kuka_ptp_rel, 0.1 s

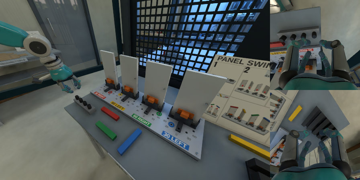R joints 42 75 -48 127 80 -88 -109, 344 -328 217, 0 0 -100, -98 21 0, 36, tips 0 -24 123, 25 0 123, 0 25 123, -25 0 123. L joints 29 88 -62 104 76 -47 -33, 371 500 100, 18 -2 -98, -46 88 -10, 36, tips 0 25 123, 25 0 123, 0 -25 123, -24 0 123. Torso joints 569. Base. Head 25 37. Camera 155 37 374, 73 34 -60, 42 -91 0

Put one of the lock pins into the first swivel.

R: GRIP(36.6)
L: PTP_REL {A1 -0.42, A2 -0.12, A3 0.21, A4 -0.96, A5 2.39, A6 0.59, A7 -0.64}
L: GRIP(36.4)
